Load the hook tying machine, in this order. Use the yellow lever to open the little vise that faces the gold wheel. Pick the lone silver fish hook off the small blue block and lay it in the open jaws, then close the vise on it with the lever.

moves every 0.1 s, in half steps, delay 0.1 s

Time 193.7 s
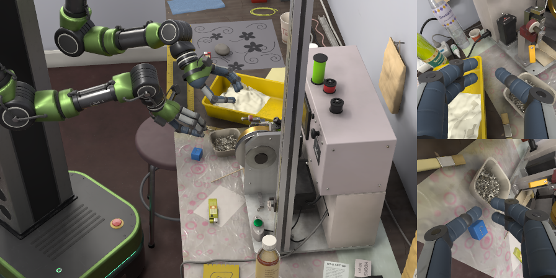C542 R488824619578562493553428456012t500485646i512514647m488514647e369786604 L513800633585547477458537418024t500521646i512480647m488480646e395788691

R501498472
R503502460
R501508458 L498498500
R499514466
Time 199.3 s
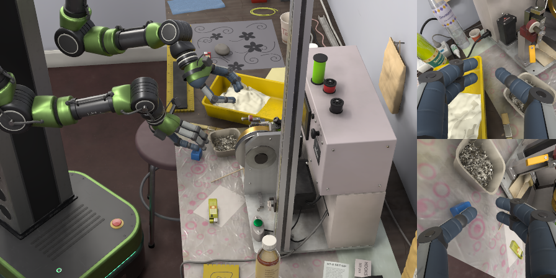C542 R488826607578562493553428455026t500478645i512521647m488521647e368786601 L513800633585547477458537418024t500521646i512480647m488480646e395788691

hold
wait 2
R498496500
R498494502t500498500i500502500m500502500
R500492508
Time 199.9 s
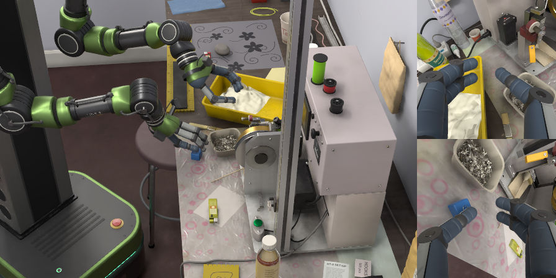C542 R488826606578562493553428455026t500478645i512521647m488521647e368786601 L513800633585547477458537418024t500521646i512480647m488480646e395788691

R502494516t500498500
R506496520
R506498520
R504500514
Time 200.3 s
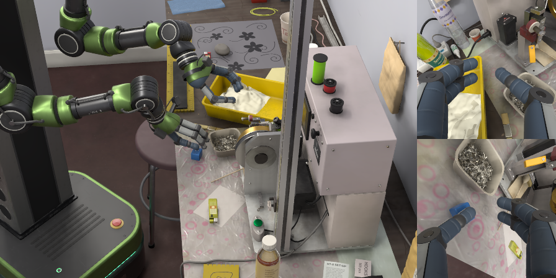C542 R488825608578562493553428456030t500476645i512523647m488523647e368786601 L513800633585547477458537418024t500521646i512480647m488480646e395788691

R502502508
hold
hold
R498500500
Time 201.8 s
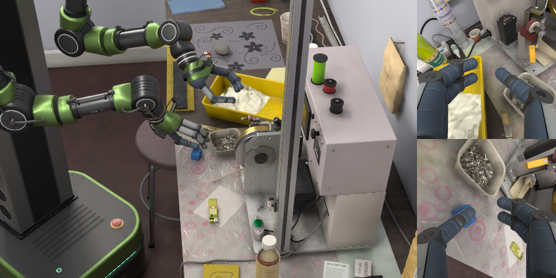C542 R489826608578562493553428456030t500476645i512523647m488523647e368786601 L513800633585547477458537418024t500521646i512480647m488480646e395788691

hold
hold
hold
R498498496
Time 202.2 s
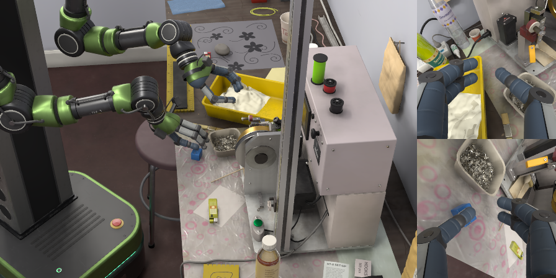C542 R488826608578562493553428455030t500476645i512523647m488523647e368786601 L513800633585547477458537418024t500521646i512480647m488480646e395788691

R498498492
R500498488t500499501
R500498488
hold
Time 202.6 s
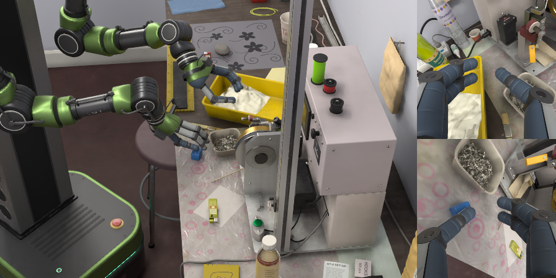C542 R488826607578562493553428455030t500476646i512523647m488523647e368786601 L513800633585547477458537418024t500521646i512480647m488480646e395788691

hold
Rt500499500
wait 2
R498500498
R498500496
hold
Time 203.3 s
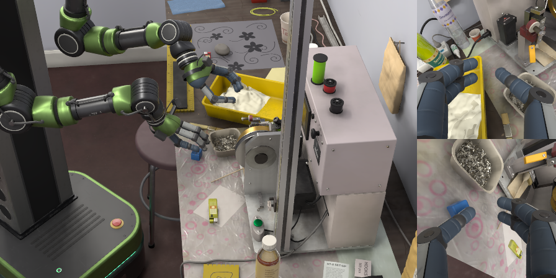C542 R489826606578562493553428455030t500476646i512523647m488523647e368786601 L513800633585547477458537418024t500521646i512480647m488480646e395788691

Rt500499500
hold
hold
R498492500502502500500
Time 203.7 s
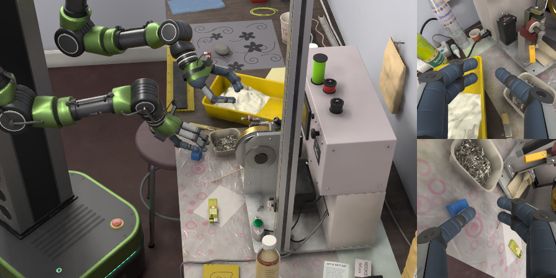C542 R489826605578562493553428455030t500476645i512523647m488523647e368786600 L513800633585547477458537418024t500521646i512480647m488480646e395788691

R498488500508506500500t500503500i500495500m500495500
R494488498518512500500t500505500
R492494498528516497500i500495500m500495500
R488500500536518497500t500505500i500495500m500495500
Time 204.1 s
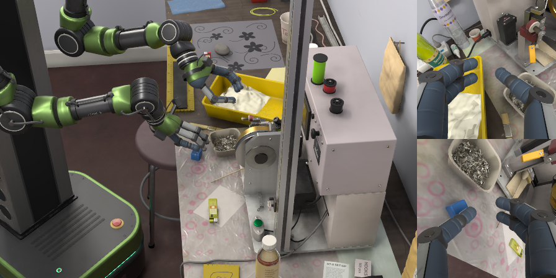C542 R488825605578563493552430451025t500478645i512520647m488520647e368786600 L513800633585547477458537418024t500521646i512480647m488480646e395788691

R488502502540516497500t500505500i500495500m500495500
R490498504542516497500t500505500i500495500m500495500
R492494502542514495500t500505500i500494500m500494500
R496490502540514493500t500505500
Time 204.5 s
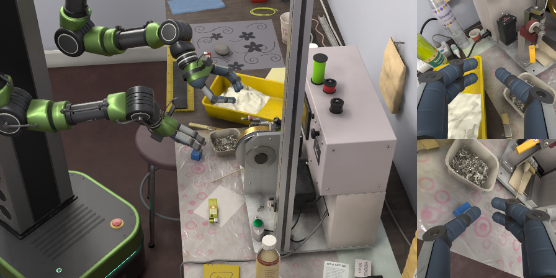C542 R487825606578563499545443432013t500484645i512514647m488514647e365787599 L513800633585547477458537418024t500521646i512480647m488480646e395788691

R498488500540514493500t500506498i500495498m500495498
R500488498540514493500t500502500i500499500m500499500
R500492494542514493500
R500498490540516493500
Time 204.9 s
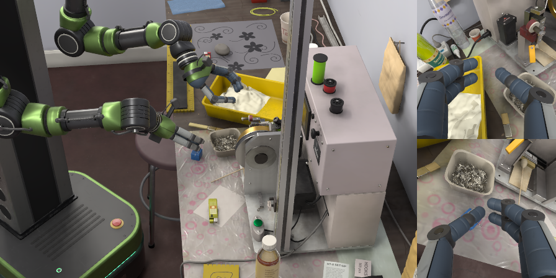C542 R487823606580560507537460416002t500490645i512509646m488509646e363788597 L513800633585547477458537418024t500521646i512480647m488480646e395788691

R500502486540516495500
R498506484540518497500
R498508484540518497500
R498510486540518499500
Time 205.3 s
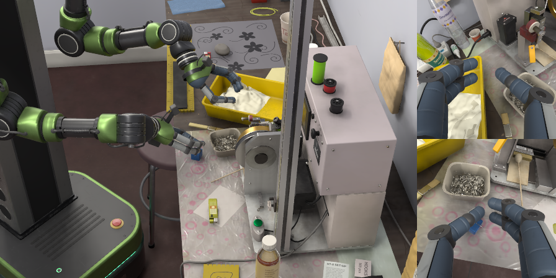C542 R487823604582555513528480406004t500489645i512510647m488510647e361788596 L513800633585547477458537418024t500521646i512480647m488480646e395788691

R498508490540518499500
R498508494540518499500
R498508498540516499500
R498508500540516499500
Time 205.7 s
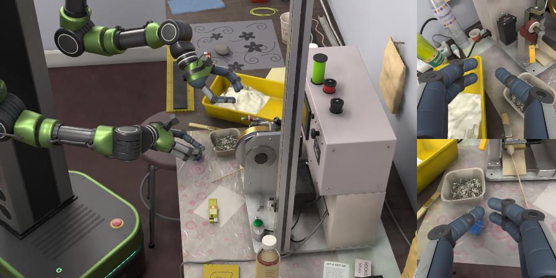C542 R487825602584552517517504402004t500489645i512510647m488510647e359788596 L513800633585547477458537418024t500521646i512480647m488480646e395788691

R498510502540514497500
R498514502540516497500
R498518500540516497500
R498522496538518497500
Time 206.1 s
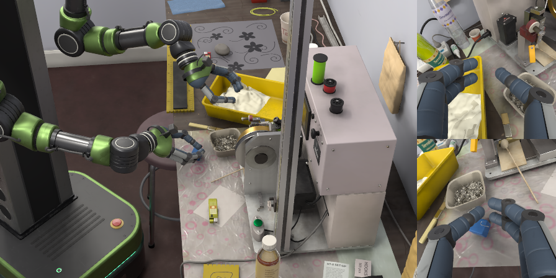C542 R487827603586546521509527404004t500489645i512510647m488510647e359789595 L513800633585547477458537418024t500521646i512480647m488480646e395788691

R496524492534518497500
R496518494524512497500
hold
hold
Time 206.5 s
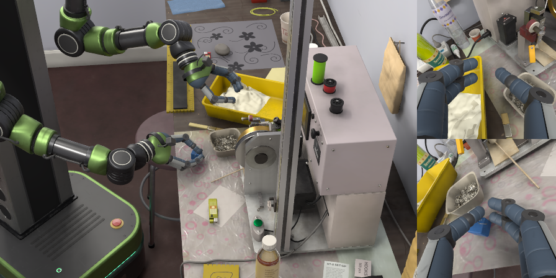C542 R487830602589541521500546411004t500489645i512510647m488510647e358789595 L513800633585547477458537418024t500521646i512480647m488480646e395788691

hold
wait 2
R492500502500502500500
R488500504
R484502508
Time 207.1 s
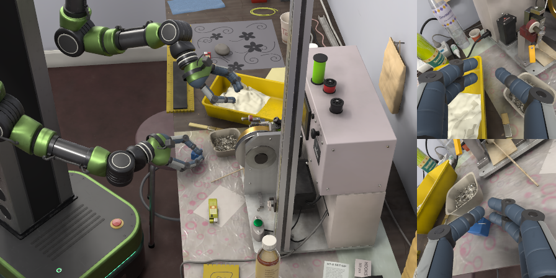C542 R487831601589541521499548412004t500489645i512510647m488510647e358789595 L513800633585547477458537418024t500521646i512480647m488480646e395788691

R486502508
R490502506
R494502504
R496500504
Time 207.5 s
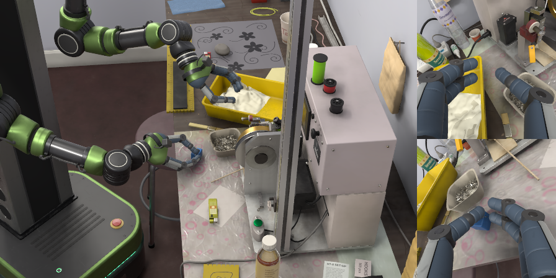C542 R485831603589541521499548412004t500489645i512510647m488510647e356789596 L513800633585547477458537418024t500521646i512480647m488480646e395788691

hold
hold
hold
Rt500504500i500495500m500495500
Rt500505500i500494500m500494500
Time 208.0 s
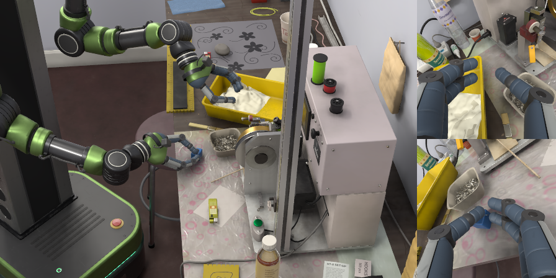C542 R484831603589541521499548412004t500489645i512510647m488510647e355789596 L513800633585547477458537418024t500521646i512480647m488480646e395788691

Rt500505500
Rt500502499i500497499m500497499
Rt500502499i500498499m500498499
Rt500503499i500498499m500497499
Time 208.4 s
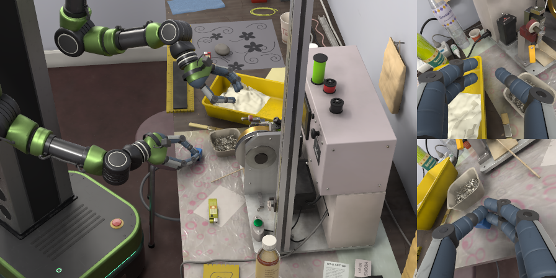C542 R484831603589541521499548412000t500493646i512505647m488506647e355789596 L513800633585547477458537418024t500521646i512480647m488480646e395788691

hold
hold
R498494500
R498488498
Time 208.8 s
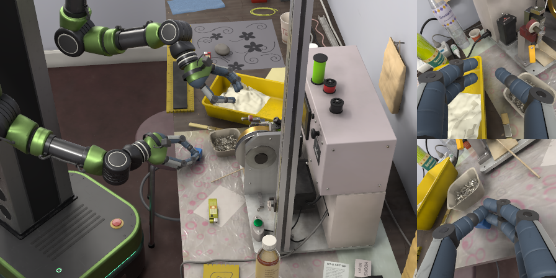C542 R484831603589541521499548412000t500494645i512505646m488505647e355789596 L513800633585547477458537418024t500521646i512480647m488480646e395788691

R498480498
R498472498
R504460498
R512448500
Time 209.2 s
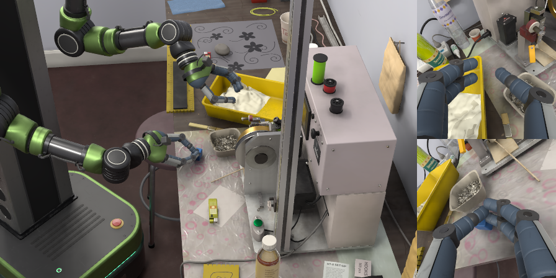C542 R484829603589541521499548412000t500495645i512505646m488504647e354789597 L513800633585547477458537418024t500521646i512480647m488480646e395788691

R522434503
R532424511
R544414519
R555410527500498500500
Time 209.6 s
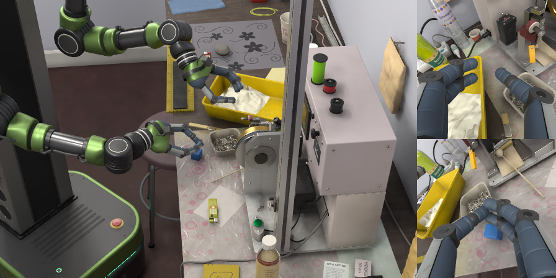C542 R488819603589541521498548412000t500495645i512505646m488504647e355789597 L513800633585547477458537418024t500521646i512480647m488480646e395788691

R561410535
R563412539500498502500
R559418541
R553426539500498500500
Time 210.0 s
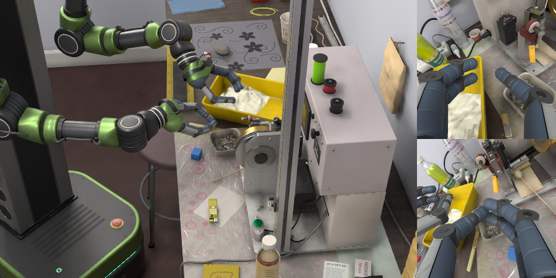C542 R498804608589541521499548412000t500495645i512505646m488504647e363788596 L513800633585547477458537418024t500521646i512480647m488480646e395788691

R543436535
R535446529500498496500
R520464520
hold
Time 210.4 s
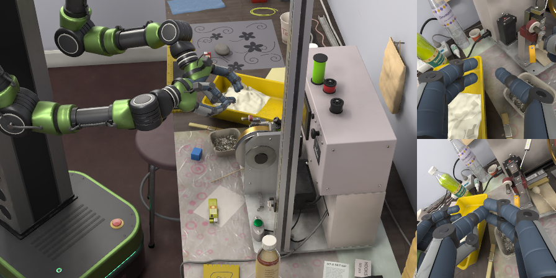C542 R506793615588541522500548412000t500495645i512505646m488504647e371785597 L513800633585547477458537418024t500521646i512480647m488480646e395788691

hold
hold
R498498498
hold
hold
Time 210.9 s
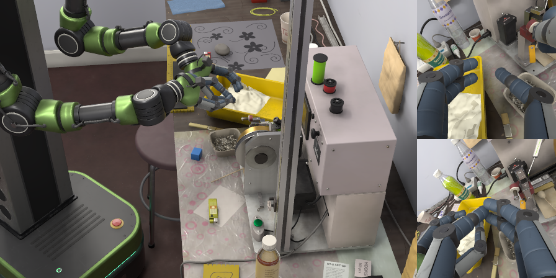C542 R508790616589540522500548412000t500495645i512505646m488504647e373785597 L513800633585547477458537418024t500521646i512480647m488480646e395788691

hold
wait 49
R490510494
R480524486500502502500
R469538479
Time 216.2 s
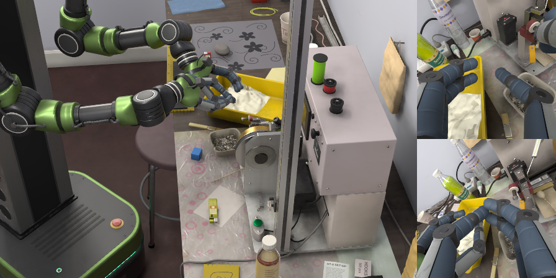C542 R507791615589540522500548412000t500495645i512505646m488504647e372785597 L513800633585547477458537418024t500521646i512480647m488480646e395788691

R463544475500502504500
R455552469
R447558465500500500500
R443566461500500496500
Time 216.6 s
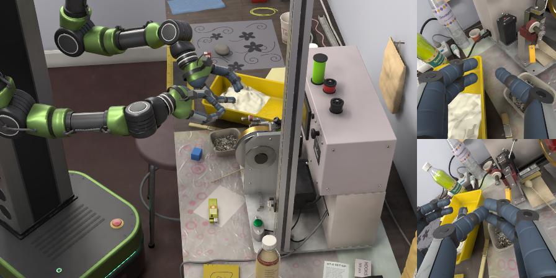C542 R501799611588542521498548412000t500495645i512505646m488504647e367787596 L513800633585547477458537418024t500521646i512480647m488480646e395788691

R443572459500502494500
R449576465
R457578473
R468574483
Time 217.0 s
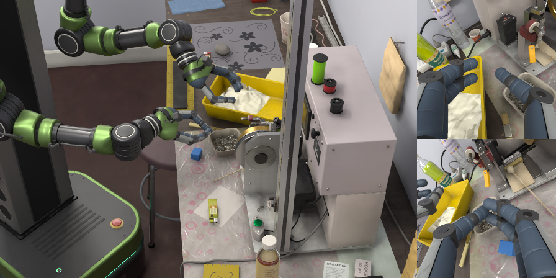C542 R492812604589540521499548412000t500495645i512505646m488504647e359789596 L513800633585547477458537418024t500521646i512480647m488480646e395788691

R474568489
R480556492500500502500
R484544494
R488526496
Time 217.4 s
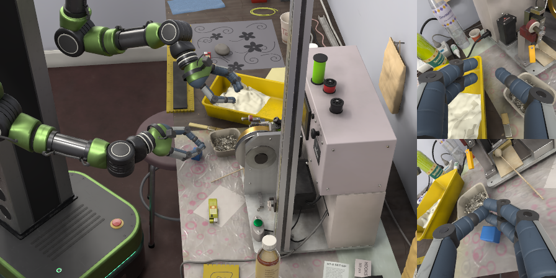C542 R488823602589540521499548412000t500495645i512505646m488504647e357789596 L513800633585547477458537418024t500521646i512480647m488480646e395788691

hold
R496502500
hold
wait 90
R506496492
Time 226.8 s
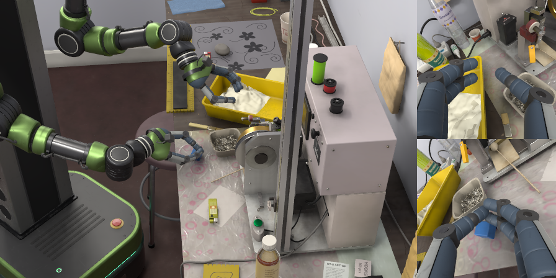C542 R487826602589541521499548412000t500495645i512505646m488504647e356789596 L513800633585547477458537418024t500521646i512480647m488480646e395788691

R516494484
R525490471
R529490467
R529488465
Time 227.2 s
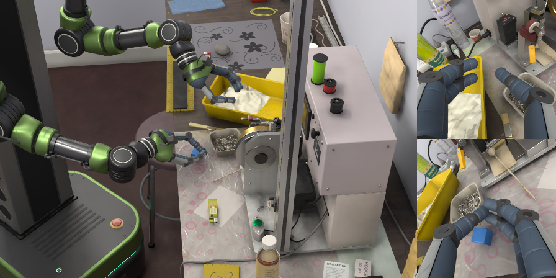C542 R490825599589541521499548412000t500495645i512505646m488504647e359788595 L513800633585547477458537418024t500521646i512480647m488480646e395788691

R525488467
R515490478
hold
hold
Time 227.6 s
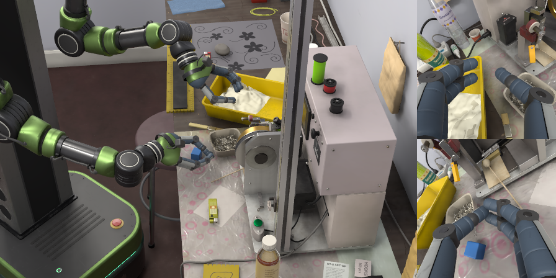C542 R494824594589541521499548412000t500495645i512505646m488504647e365787592 L513800633585547477458537418024t500521646i512480647m488480646e395788691

hold
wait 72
R502498510504496510500
R506496518511490522500
R507494524513486532500
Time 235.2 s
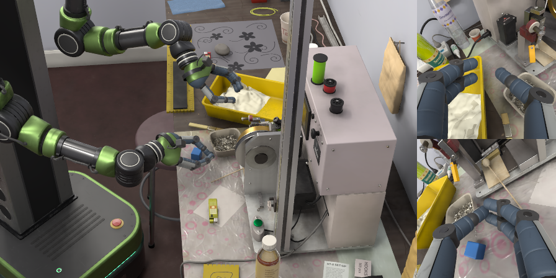C542 R494823594588543522498549413000t500495645i512505646m488504647e365787592 L513800633585547477458537418024t500521646i512480647m488480646e395788691

R505494524513484536500
R501494522511484538500
R498492520511486538500
R496492516509488538500
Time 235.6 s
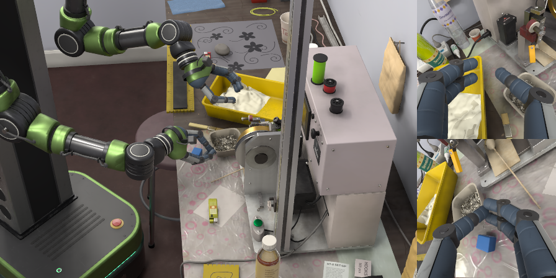C542 R495823598574558533495554416000t500495645i512505646m488504647e371785591 L513800633585547477458537418024t500521646i512480647m488480646e395788691

R494492514509490540500
R492490510507492540500
R490490508507494540500
R488488504505496540500
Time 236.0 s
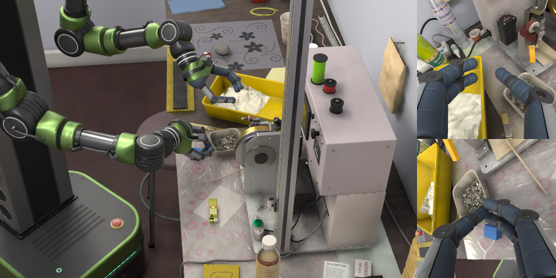C542 R494822601557572540487556418000t500495645i512505646m488504647e377783589 L513800633585547477458537418024t500521646i512480647m488480646e395788691

R486488502505498542500
R486484500503498542500
R484484498503500542500
R484480496501502540500
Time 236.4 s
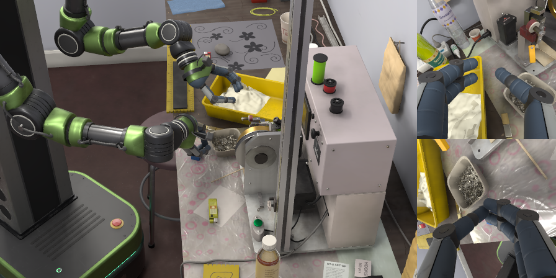C542 R492820601538582543475554420000t500495645i512505646m488504647e382780588 L513800633585547477458537418024t500521646i512480647m488480646e395788691

R484480496501504538500
R488484496499502526500
hold
R496498500500500504500
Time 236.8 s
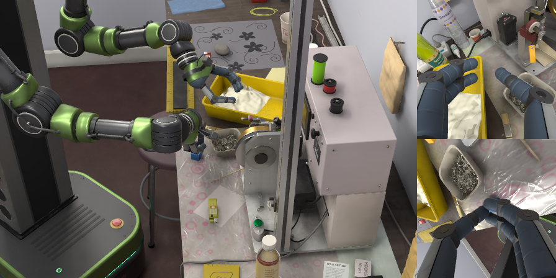C542 R489818600521588542463547420000t500495645i512505646m488504647e387777587 L513800633585547477458537418024t500521646i512480647m488480646e395788691

R496498500
hold
R498498500500500500500
hold
hold
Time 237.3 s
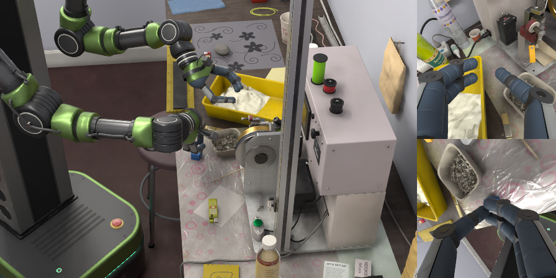C542 R489818600520588543463547420000t500495645i512505646m488504647e388777587 L513800633585547477458537418024t500521646i512480647m488480646e395788691

Rt500509499i500498500m500501502
Rt500526496i500500504m500504506
Rt500540487i500502507m500505508
Rt500540483i500501506m500501505
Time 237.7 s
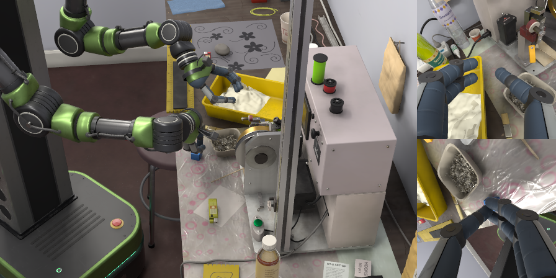C542 R489818601520588543463547420000t500504647i512510651m488510652e388777587 L513800633585547477458537418024t500521646i512480647m488480646e395788691

Ri500497502m500497501
Rt500523486i500495500m500495500
Rt500519486i500495500
Rt500511491i500488495m500486494
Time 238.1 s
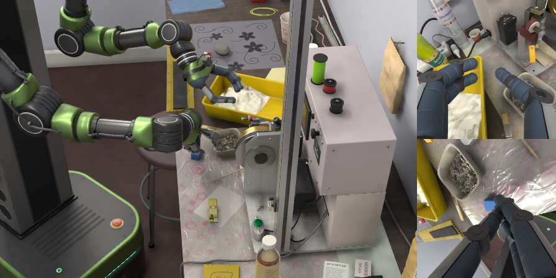C542 R489818601520588543463547420000t500520644i512520657m488522657e388777587 L513800633585547477458537418024t500521646i512480647m488480646e395788691

Rt500499496i500485481m500483480
Rt500488500i500489462m500486463
Rt500484500i500495457m500494460
Rt500481503i500497470m500500467
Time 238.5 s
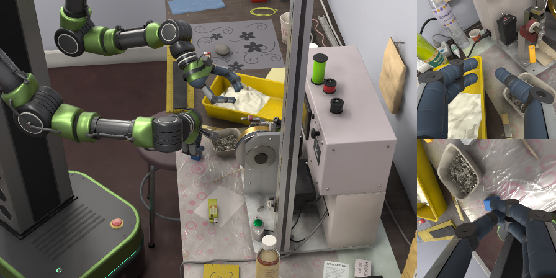C542 R489818601520588543463547420000t500519639i512511635m488510636e388777587 L513800633585547477458537418024t500521646i512480647m488480646e395788691

Ri500499481
Rt500478513i500500489m500500490
Rt500477515i500501492m500501492
Rt500476516i500501493
Rt500475517i500501493m500501493
hold
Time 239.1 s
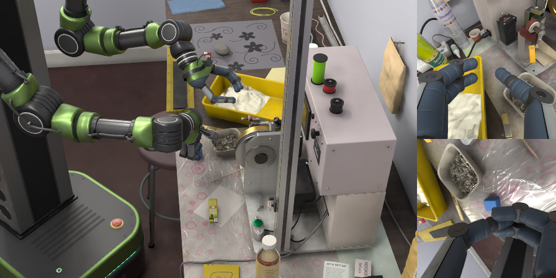C542 R489818601520588543463547420000t500525625i512515619m488514618e388777587 L513800633585547477458537418024t500521646i512480647m488480646e395788691

Rt500479516i500502494m500502494
hold
Ri500502494m500502494
Rt500478517i500502494m500502494
hold
Rt500477517i500502495m500503495
Rt500457525i500507506m500507506
Rt500433529i500527525m500527525
Rt500412526i500553530m500553530
Rt500409518i500561522m500562522
Rt500431498i500546505m500547506
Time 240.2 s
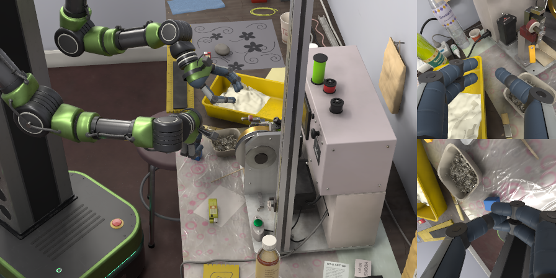C542 R489818601520588543463547420016t500494649i512528642m488527642e388777587 L513800633585547477458537418024t500521646i512480647m488480646e395788691

Ri500519496m500519497
Rt500487495m500506498
Ri500503499
Rm500502499
